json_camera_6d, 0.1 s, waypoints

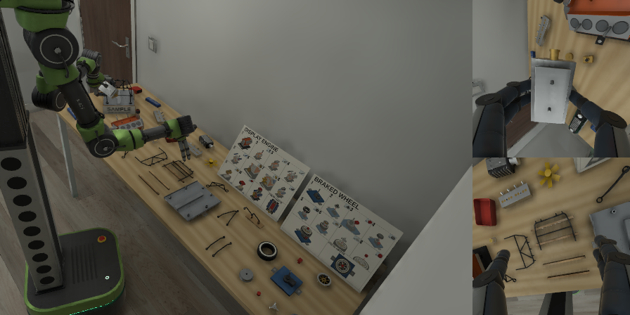R -271 -52 1610, -9 60 80, 48 72 -49, 126, tips 0 -75 146, 12 74 147, -12 74 147. L -699 -371 1816, 17 23 96, -59 80 -9, 52, tips 0 34 145, 12 -36 147, -12 -35 147. Base. Camera 1153, 16 -79 -60
{"right": {"position": [-0.271, -0.052, 1.610], "rotation": [0.871, -0.344, 0.351, 0.484, 0.725, -0.490], "gripper": 0.126, "thumb": [0.000, -0.075, 0.146], "index": [0.012, 0.074, 0.147], "middle": [-0.012, 0.074, 0.147]}, "left": {"position": [-0.699, -0.371, 1.816], "rotation": [0.788, 0.551, -0.276, -0.591, 0.802, -0.085], "gripper": 0.052, "thumb": [0.000, 0.034, 0.145], "index": [0.012, -0.036, 0.147], "middle": [-0.012, -0.035, 0.147]}, "base": [0.000, 0.000, 0.000]}

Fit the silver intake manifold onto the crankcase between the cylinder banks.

{"right": {"position": [-0.271, -0.052, 1.610], "rotation": [0.871, -0.345, 0.350, 0.484, 0.725, -0.490], "gripper": 0.126, "thumb": [0.000, -0.075, 0.146], "index": [0.012, 0.074, 0.147], "middle": [-0.012, 0.074, 0.147]}, "left": {"position": [-0.631, -0.316, 1.812], "rotation": [0.163, 0.812, -0.561, -0.954, 0.275, 0.121], "gripper": 0.038, "thumb": [0.000, 0.017, 0.141], "index": [0.012, -0.021, 0.144], "middle": [-0.012, -0.021, 0.144]}, "base": [0.000, 0.000, 0.000]}
